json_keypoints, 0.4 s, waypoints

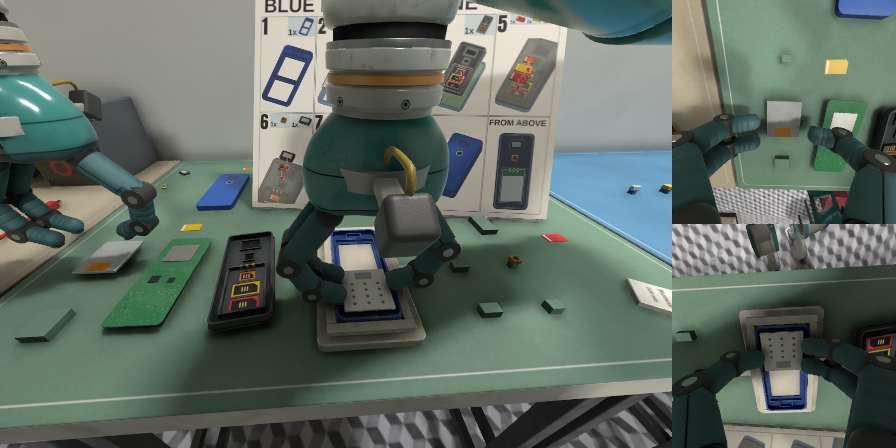R 317 -106 19, 0 0 -100, 29 96 0, 35, tips 0 -28 130, 12 24 131, -12 24 131. L 466 129 34, -1 0 -100, -31 -95 0, 46, tips 0 32 130, 12 -31 130, -12 -31 130. Base. Head -21 34. Camera 190 -31 188, 77 -29 -56, -36 -93 0
{"right": {"points": [317.3, -106.4, 139.4, 308.9, -132.8, 19.4, 325.1, -80.1, 19.3], "thumb": [0.0, -28.0, 129.8], "index": [11.5, 24.3, 130.5], "middle": [-11.5, 24.2, 130.8]}, "left": {"points": [466.4, 129.1, 153.8, 455.6, 97.3, 33.9, 476.0, 160.6, 33.7], "thumb": [0.0, 32.4, 129.9], "index": [11.5, -30.9, 130.0], "middle": [-11.5, -31.4, 130.3]}, "base": [0.0, 0.0, 0.000], "head": [-0.364, 0.599]}

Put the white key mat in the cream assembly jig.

{"right": {"points": [317.0, -106.5, 139.4, 308.3, -134.2, 19.4, 325.2, -79.0, 19.3], "thumb": [0.0, -30.0, 129.9], "index": [11.5, 26.3, 130.6], "middle": [-11.5, 26.2, 130.8]}, "left": {"points": [466.4, 129.0, 153.7, 455.5, 97.1, 33.8, 476.0, 160.7, 33.7], "thumb": [0.0, 32.6, 129.9], "index": [11.5, -30.8, 130.0], "middle": [-11.5, -31.7, 130.4]}}
